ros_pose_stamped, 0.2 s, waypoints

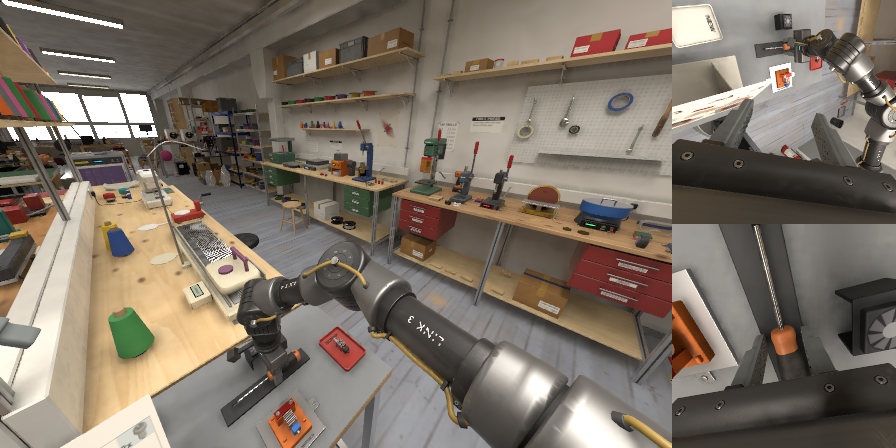R 584 -19 23, 0 0 -100, 93 36 0, 40. L 427 260 431, 20 -55 -81, 0 -83 56, 70. Base. Camera 136 -34 667, 85 -33 -40, -36 -93 0
right_pose: {position: {x: 0.5835, y: -0.0189, z: 0.0233}, orientation: {x: -0.564, y: -0.825, z: 0.001, w: 0.000}}
right_gripper: {position: 0.0404}
left_pose: {position: {x: 0.4272, y: 0.2603, z: 0.4312}, orientation: {x: 0.950, y: 0.032, z: 0.098, w: 0.293}}
left_gripper: {position: 0.0699}
base: {forward: 0.0000, left: 0.0000, turn_left: 0.000}

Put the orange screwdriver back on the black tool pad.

right_pose: {position: {x: 0.5845, y: -0.0194, z: 0.0232}, orientation: {x: -0.565, y: -0.825, z: 0.001, w: 0.001}}
right_gripper: {position: 0.0524}
left_pose: {position: {x: 0.4279, y: 0.2598, z: 0.4304}, orientation: {x: 0.949, y: 0.035, z: 0.095, w: 0.297}}
